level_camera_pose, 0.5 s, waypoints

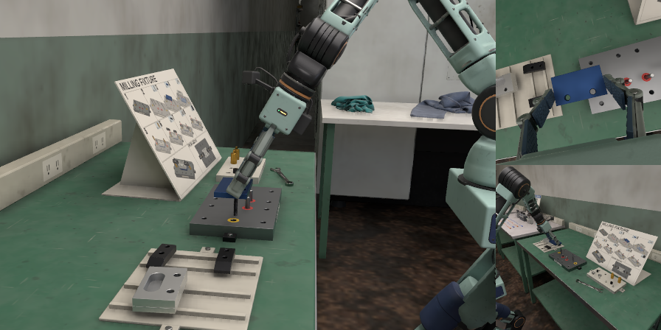R -6 268 940, -47 88 5, 12 1 99, 99. Base. Camera 387, 1 25 97, 100 -3 0
R499567485453588505512501599099 B500500500

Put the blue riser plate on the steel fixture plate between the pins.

R501570516453588505513501599089
